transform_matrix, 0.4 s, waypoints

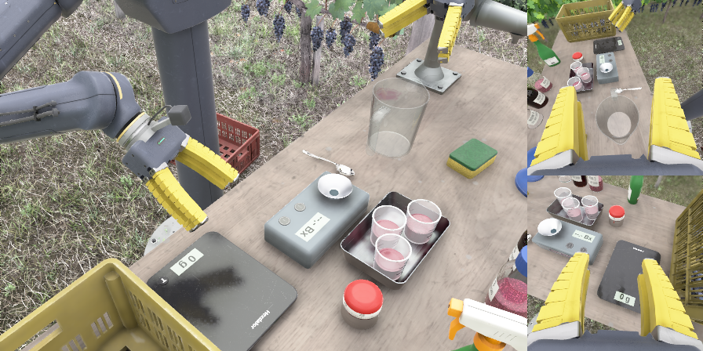R 539 -415 1035, 77 20 -61, 25 -97 -1, 81. L 608 72 1140, -11 -89 -45, -99 11 2, 110. Camera 946 -769 1595, -47 55 -69, 77 64 -1
right matrix: 0.590 0.246 0.769 0.539 0.139 -0.969 0.204 -0.415 0.796 -0.014 -0.606 1.035; gripper: 0.081
left matrix: -0.035 -0.993 -0.110 0.608 -0.446 0.114 -0.888 0.072 0.894 0.018 -0.447 1.140; gripper: 0.110

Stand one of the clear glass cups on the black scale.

right matrix: 0.558 0.494 0.667 0.646 0.318 -0.869 0.378 -0.298 0.767 0.001 -0.642 1.012; gripper: 0.077
left matrix: -0.034 -0.993 -0.109 0.608 -0.445 0.113 -0.888 0.072 0.895 0.018 -0.446 1.140
